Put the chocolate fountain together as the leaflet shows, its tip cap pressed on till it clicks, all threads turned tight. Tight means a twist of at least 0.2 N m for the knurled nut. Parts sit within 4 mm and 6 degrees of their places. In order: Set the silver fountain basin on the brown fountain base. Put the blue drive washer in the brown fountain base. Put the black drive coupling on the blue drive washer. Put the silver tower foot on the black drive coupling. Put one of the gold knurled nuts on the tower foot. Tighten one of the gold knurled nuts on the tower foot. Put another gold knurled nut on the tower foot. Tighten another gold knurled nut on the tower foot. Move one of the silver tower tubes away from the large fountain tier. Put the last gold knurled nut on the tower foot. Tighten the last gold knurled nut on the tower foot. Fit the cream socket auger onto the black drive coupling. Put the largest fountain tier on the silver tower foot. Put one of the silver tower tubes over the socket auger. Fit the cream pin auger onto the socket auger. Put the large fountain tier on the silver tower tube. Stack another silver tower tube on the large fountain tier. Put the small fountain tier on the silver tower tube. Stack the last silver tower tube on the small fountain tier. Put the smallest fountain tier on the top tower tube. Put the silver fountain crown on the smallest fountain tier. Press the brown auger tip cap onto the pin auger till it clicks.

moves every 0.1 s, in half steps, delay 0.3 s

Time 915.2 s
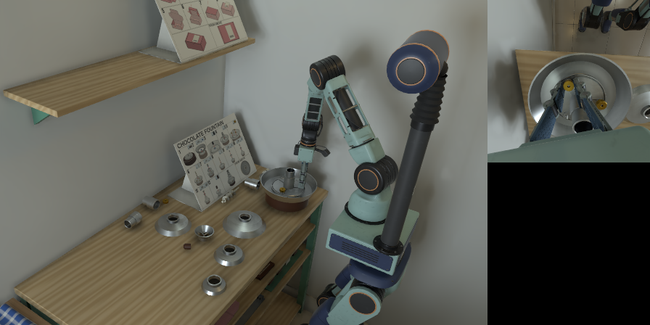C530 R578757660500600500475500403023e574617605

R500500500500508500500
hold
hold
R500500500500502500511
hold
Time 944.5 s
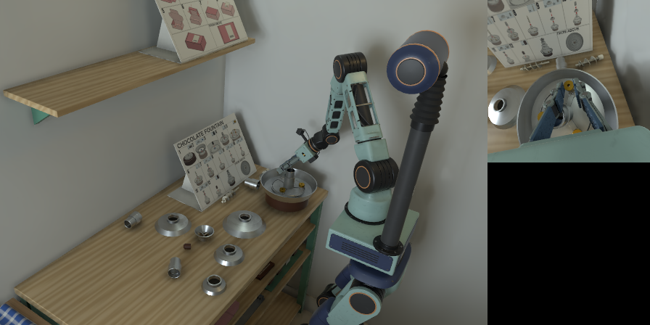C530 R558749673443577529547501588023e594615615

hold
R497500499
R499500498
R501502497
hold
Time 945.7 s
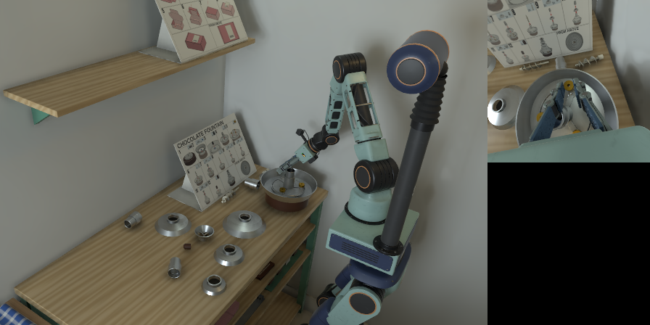C530 R558749673443577529547502588023e594616616

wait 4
R502500499
R502504499
R502506499
R500506500
hold
hold
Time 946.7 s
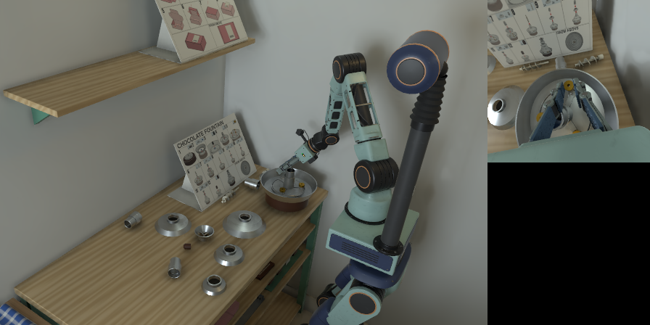C530 R558749673443577529547502588023e594616616

hold
R500504500500500500500
hold
hold
hold
R500500500500500500500
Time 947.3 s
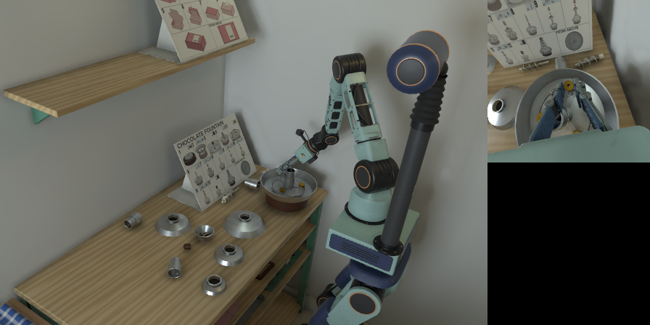C530 R558750674443577528547502588023e594616616

R500498500
R502496499
R504496495503500501500
R510498493
R500500500500500500500
hold
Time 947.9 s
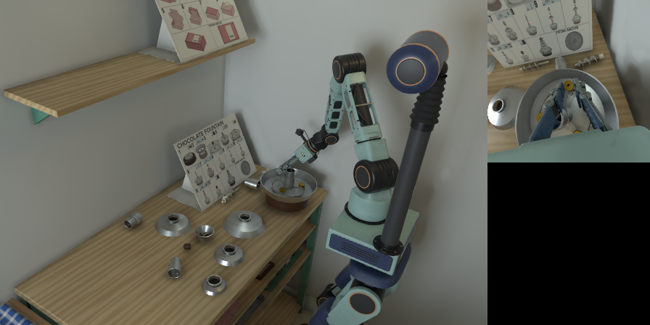C530 R558749673443577529548502588023e594616615

hold
hold
hold
hold
hold
R500504500
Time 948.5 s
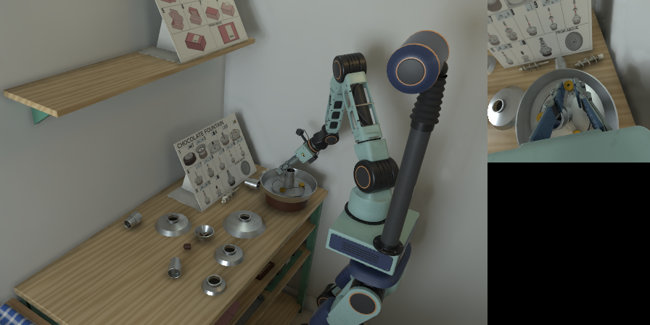C530 R558749673443577529548502588023e594616615

R500508500
R500512500
R502514499
R502498499
hold
R501496497
hold
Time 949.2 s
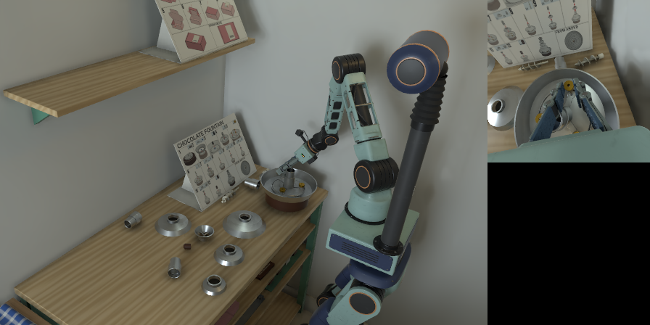C530 R558750674444578528548502588023e594616616

hold
hold
R501490497
R501482497
R502484499
hold
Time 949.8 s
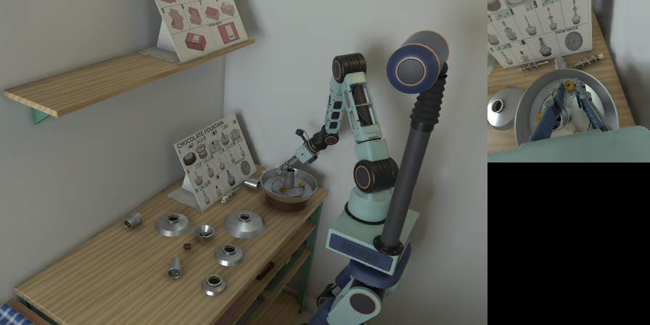C530 R558749673444577529548502588023e594616615

hold
R498500501500498500500
hold
hold
R499474507
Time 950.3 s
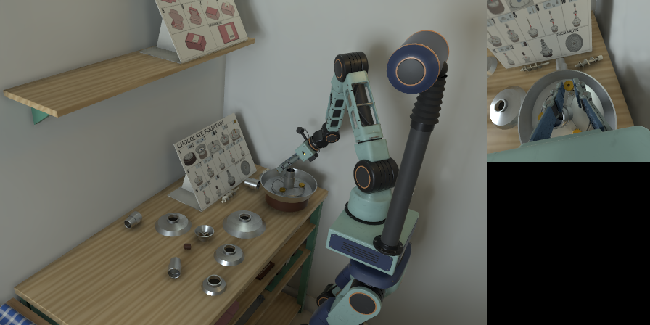C530 R558747673443577529547502588023e595614614

R500452513500506500500
R500454513497526495500
R497470511493546492500
R496486505492558489500
R497494504490564490500
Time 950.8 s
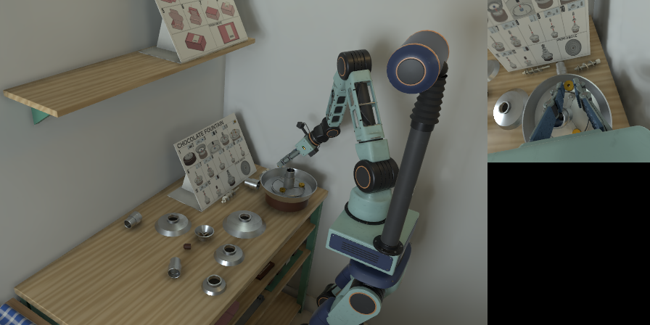C530 R558740676447578532554502584023e596610608

R498496501488566491500
R498496501486566492500
R497496499487564493500
R498498501486564496500
R498498501486566496500
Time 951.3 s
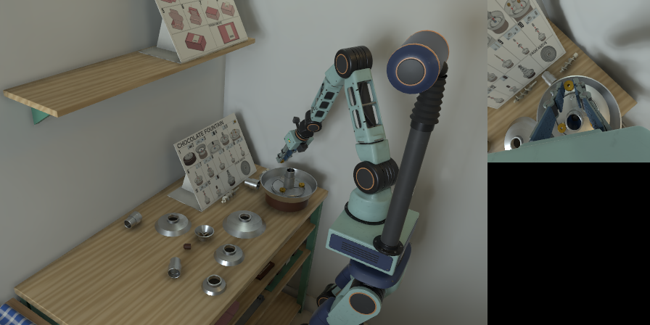C530 R557738677479586546592502540023e591605598

R500498500487566498500
R498500496491566500500
R498500496494566501500
R496502497497566499500
R497506499504566498500
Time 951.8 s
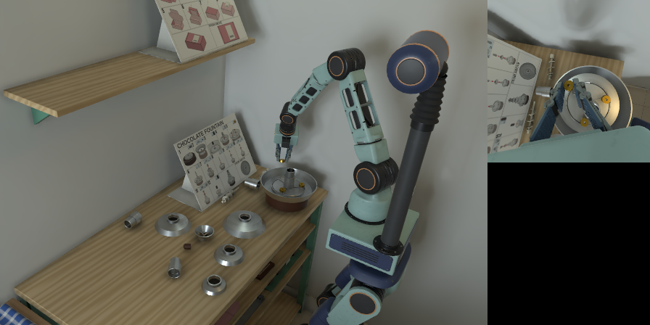C530 R557737676508592539598501478023e584608599

R499508498508566493500e447534508
R500508496510566493500
R500508496509564491500
R498510496507564487500
R498510496508564485500
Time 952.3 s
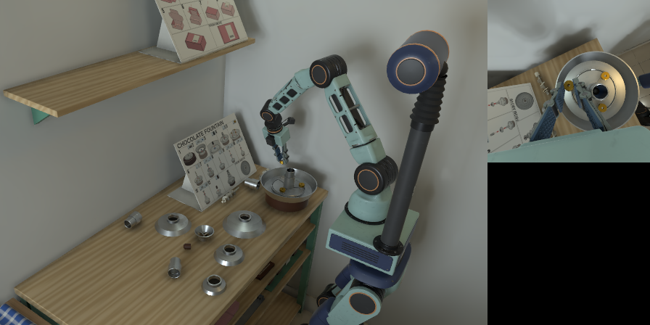C530 R556738676534590529565500424023e571617601

R500512496506564485500
R499510494503564485500
R500510496500564484500
R499518494499560485500
R502524495498554488500
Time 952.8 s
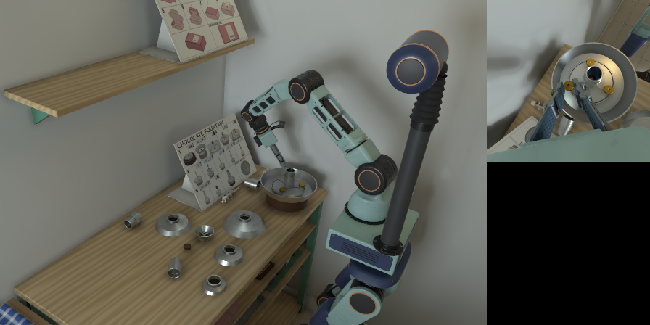C530 R556741674557582505509500400023e557635609

R501538497498534492500
R502546499500516496500
R501530497
R500510500
hold
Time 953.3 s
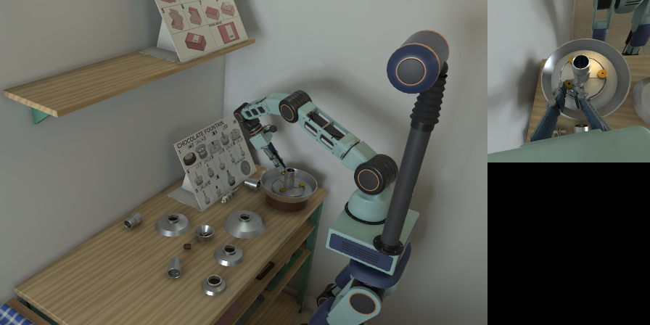C530 R556749673562576480469500405012e554657620

hold
hold
hold
hold
hold
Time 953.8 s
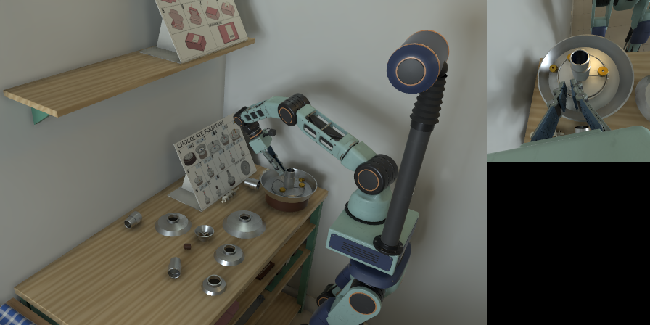C530 R556750673562576480470500405012e554657620

hold
R500480513501496502524
R504460525501490506500
R521464525503474519500
R537482518505458529500
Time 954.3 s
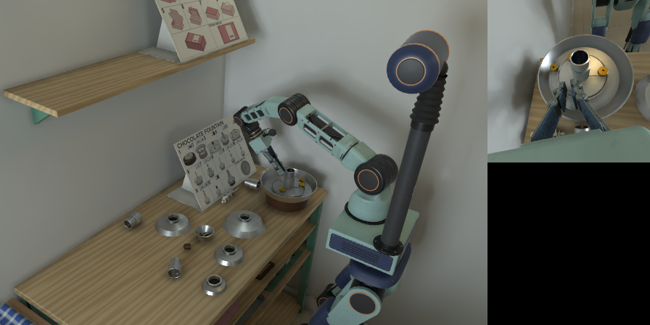C530 R556750673562576481470500405012e554657620

R545490507503450535500
R547492506501448536500
R545496503497448536500
R544502497494448535500
R545508491490448535500
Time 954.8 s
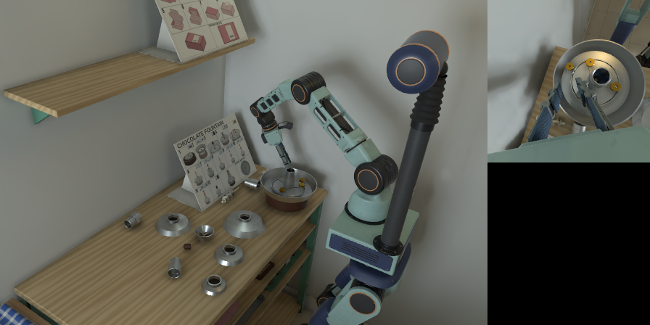C530 R565743678542590503508500400036e567629612

R545514487486448533500
R541516487484452529500
R534518488484458525500
R525528491486470517500e563510536
R513538495491484509500e534518534
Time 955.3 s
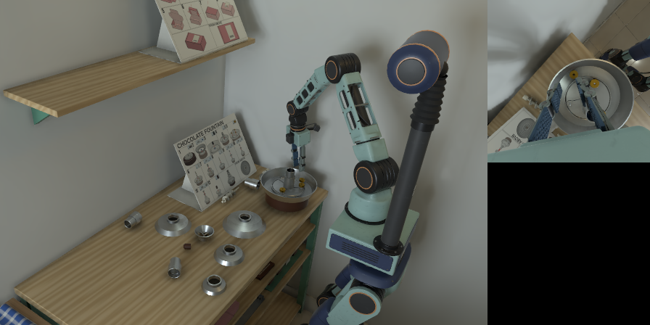C530 R576746676512599507550500414036e587615612

R504528498e513514520
hold
R502500499500500500500
hold
R500502500
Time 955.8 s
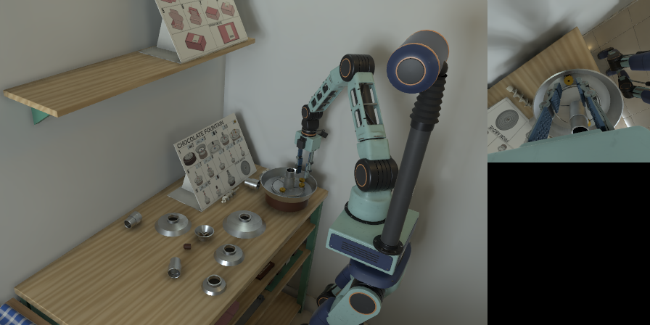C530 R580752674500600500566500425036e601617619

R500514500
R500524500499498498500
R500518500
R500506500
hold
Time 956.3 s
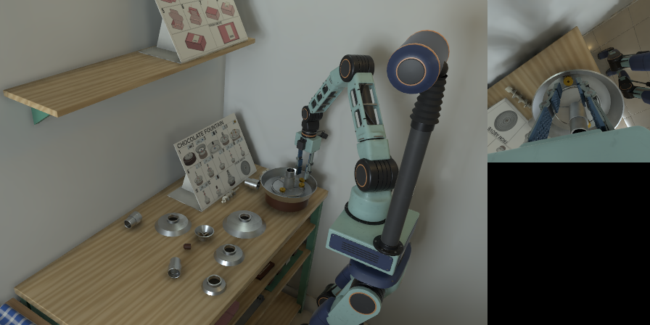C530 R580755674500600500566500425036e601618621

hold
hold
R500504500
R500508500
R500510500
R500508500
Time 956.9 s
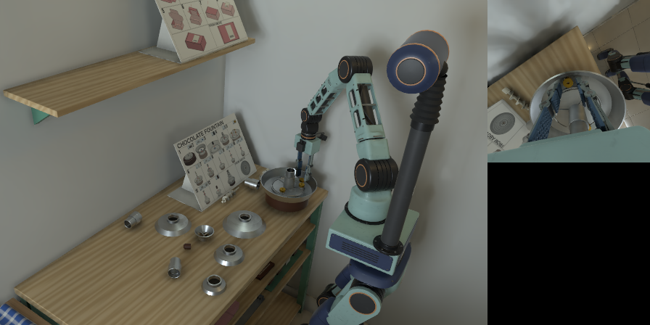C530 R581756674501600500566500425036e601619621

R500508500
R500508500
R500510500
R500510500
hold
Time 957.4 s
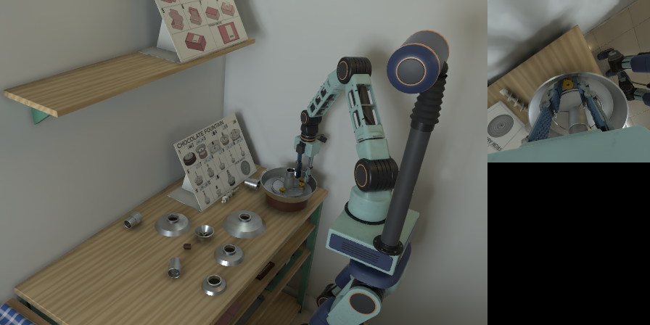C530 R581759674501600500566499425036e600620622

hold
hold
R500500500500500500476
hold
hold
hold
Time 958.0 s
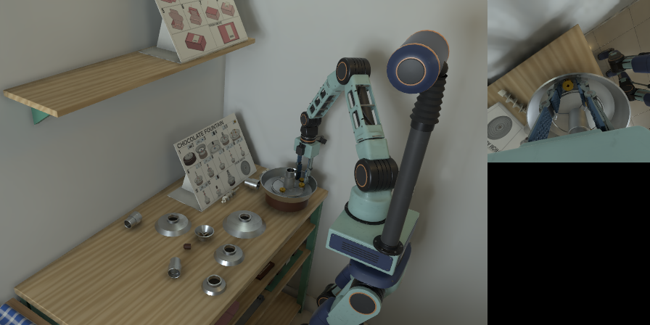C530 R581760674501600500566500425036e600621623

hold
hold
hold
hold
R500474500
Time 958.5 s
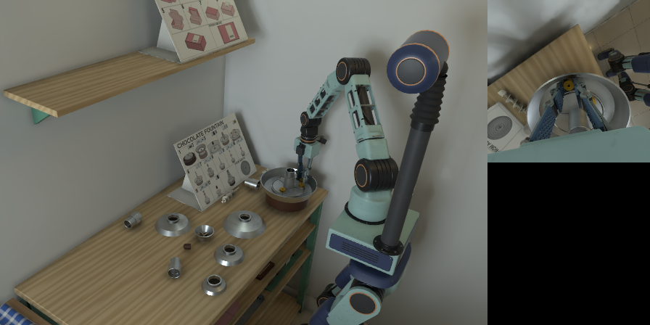C530 R581760674501600500566499425024e600621623

R497450499500496500500
R487448498500478500500
R477462496500460500500
R471472497500448500500
R467478498500442500500
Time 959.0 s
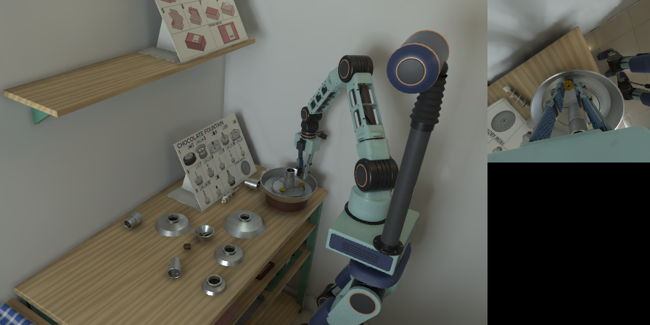C530 R579752674500600500572500430024e601617619

R464482497500438500500
R464486497500440500500
R464488497500440500500
R464490497500440500500e507506510
R464490497500440500500e507508510
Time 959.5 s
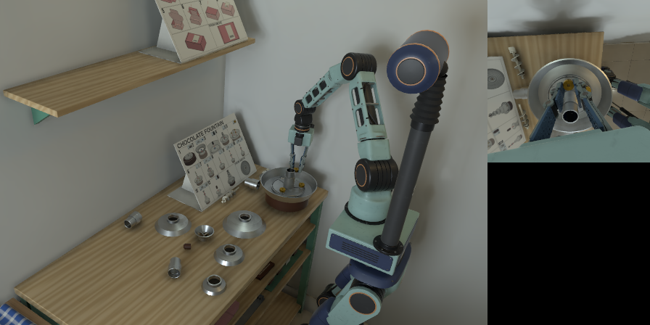C530 R571746673500600500596500472024e602615617

R464492497500442500500e503508510
R466502496500446500500
R470514498500452500500
R480530497500470500500
R492538498500488500500
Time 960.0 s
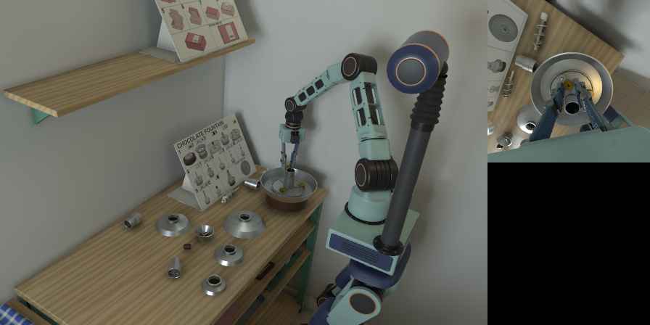C530 R561744672500600500595500532024e603617620

R498526501
R500508500
hold
hold
R500500500500498500500
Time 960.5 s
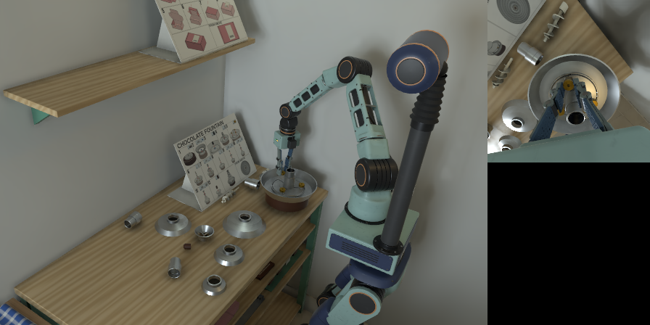C530 R558751672500600500589500545024e601621624

R500504500
R498506501499500498500
R498508501
R500508500
R500510500
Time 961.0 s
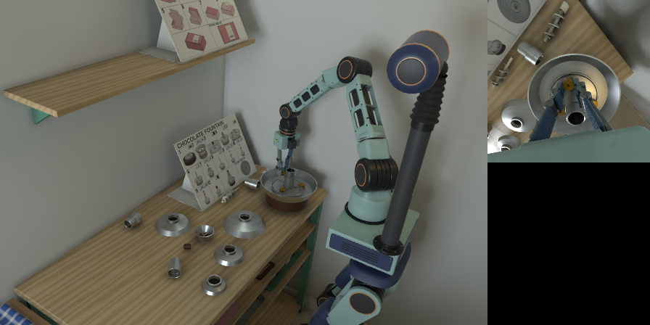C530 R558751672501600500589500546024e601622624

R500510500
R500510500
R500510500
R500510500
R500510500
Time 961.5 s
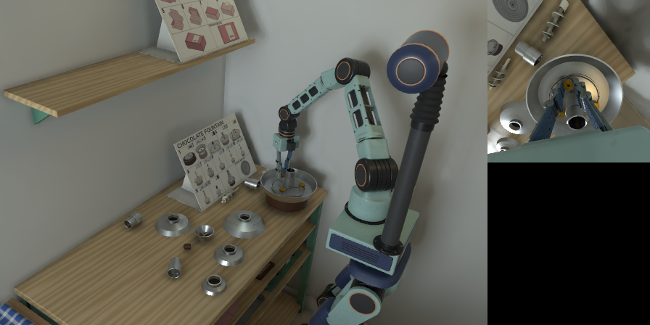C530 R558754672501600500589499546024e600623625

R500510500
R500508500
R500500500
hold
hold
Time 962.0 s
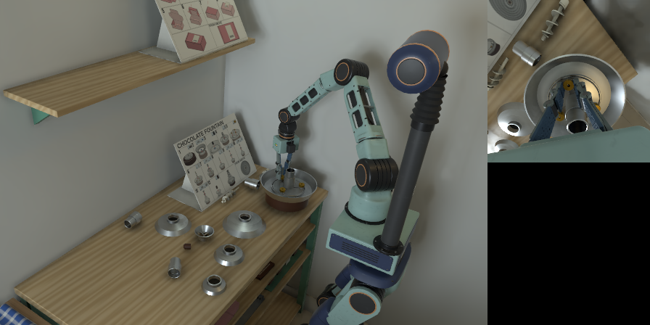C530 R558756672501600500589499546023e599624626

hold
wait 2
R500500500502550499500
R498500501502600499500
R498500501502616499500
R498500501502616499500
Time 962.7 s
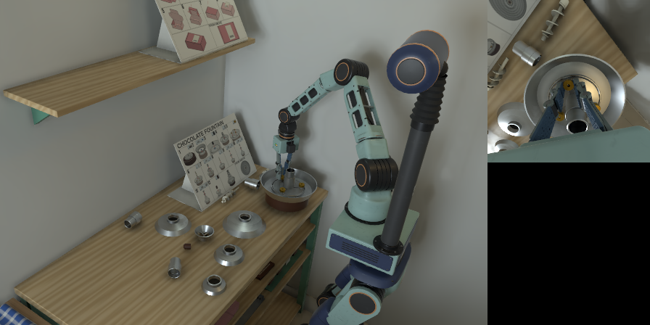C530 R558756672501600500595499532024e598623625

R498500501502618499500e464496481
R498500501504618498500
R498500501504616498500
R498500501503618501500
R499500503503618501500
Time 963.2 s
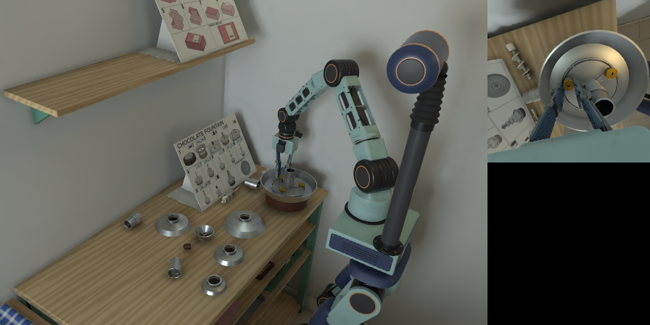C530 R557756672501600500571499429024e587622620

R499500503504618500500
R499500503504618500500e467504481
R499500503504608500500
R499500503503572501500
R498500501504528500500
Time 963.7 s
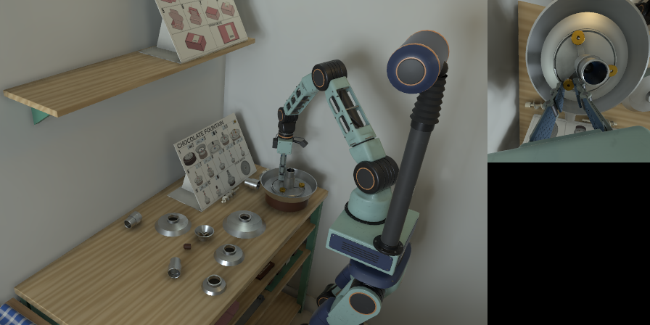C530 R557756673502600499468500405023e577623615

hold
R498500501502500499500
hold
hold
R500500500498500501510
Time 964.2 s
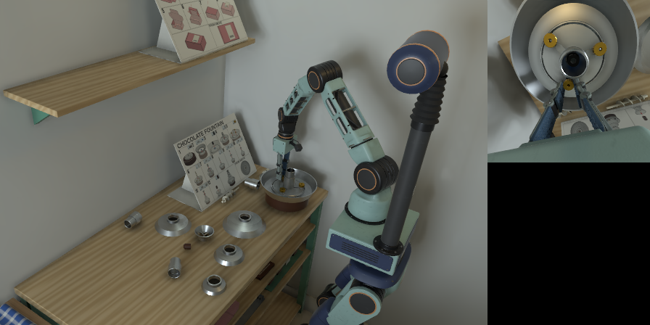C530 R557756673502600500439501421023e574624613

hold
R500500500
hold
R500498500500492500500
R500492500500454500500
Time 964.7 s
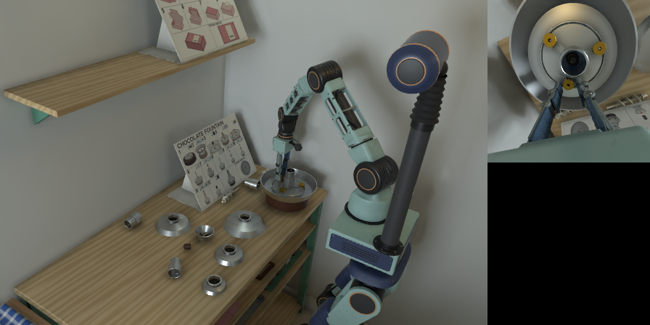C530 R557756673502600499438500421034e574624613

R500484500501412502500
R499482503498392501500
R498486508497388499500
R494492510500388500500
R496498509500390500500e537500523
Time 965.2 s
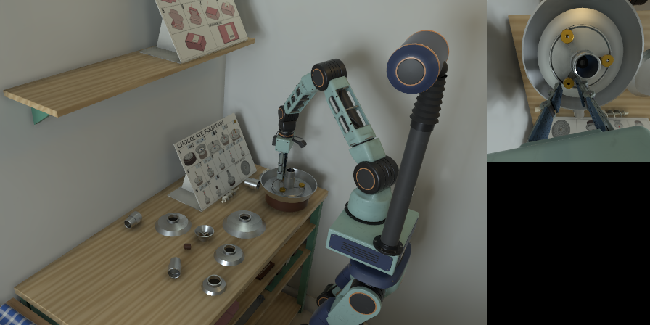C530 R557753673501600500489500401034e580622615

R498500505500388500500
R501500502497390499500
R501500497497388499500
R500500500498390501500
R500502500500388500500
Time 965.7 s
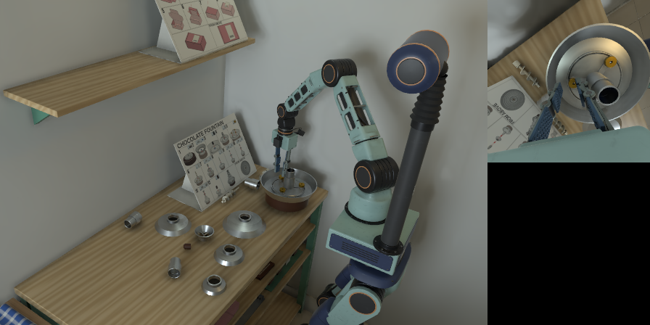C530 R556752675501600500581499441034e589622620

R500500500500390500500e537506518
R501500497498390501500
R502500499497390499500
R500502500499390498500
R498500501500390500500
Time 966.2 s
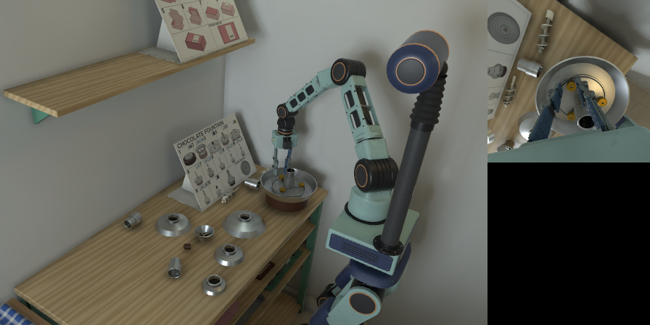C530 R556752675501600500591499541034e598623625

R502500499498388501500e538514520
R502500499498390501500
R500502500500390500500
R500502500500390500500e533520519
R500500500500390500500
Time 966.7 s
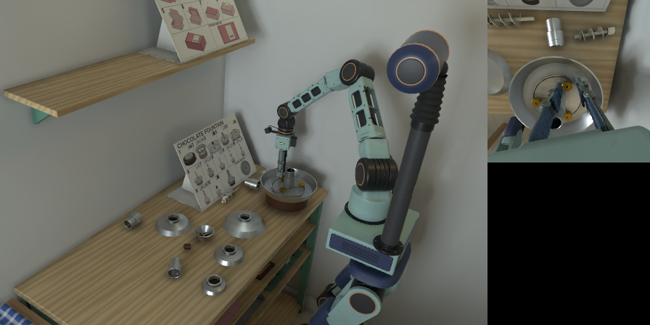C530 R556752675501600500509500600034e607627630

R502500499499390498500
R502500495499390498500e535522518
R503502494498390501500
R507508492498388501500
R506512490500390500500
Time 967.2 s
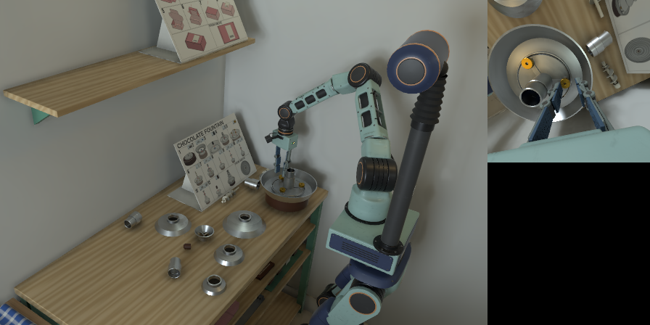C530 R556752674501600500419501558034e616632634

R502518492500388500500
R501518497497396499500e524538519
R501512502500436500500e517528514
R501504502500478500500e507510505
hold
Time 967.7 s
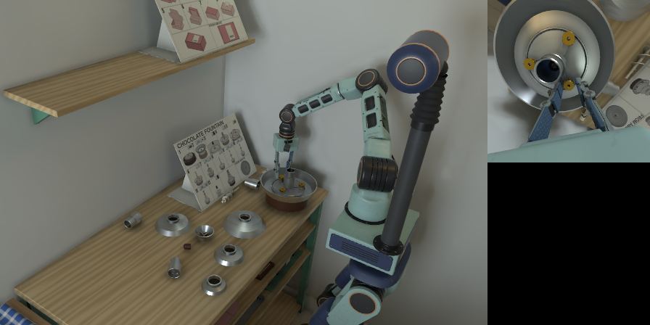C530 R558755672501600500408501460034e624640639

hold
R500500500500500500478
hold
hold
hold
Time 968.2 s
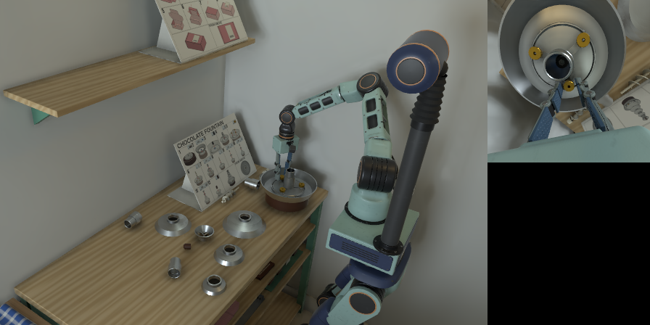C530 R558756673501600500413501451034e625641639

hold
hold
R500500500500508500500
R500500500500550500500
R500500500500594500500
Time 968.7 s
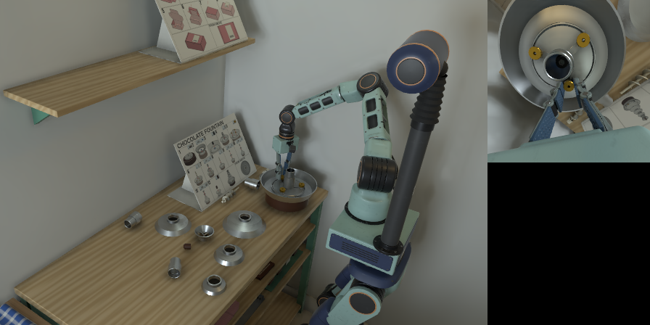C530 R558756673501600500413501451024e625641639

R500500500500614500500
R500500500503620501500e473472483
R500500500503620501500
R500500500502618499500
R500500500500618500500
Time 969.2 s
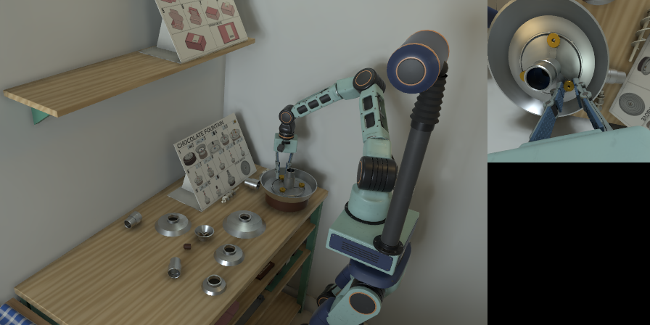C530 R558756673501600500405501530024e619635636

R500500500500618500500
R500500500502618499500e465478482
R500500500502618499500
R502500499502618499500
R502500499502620499500
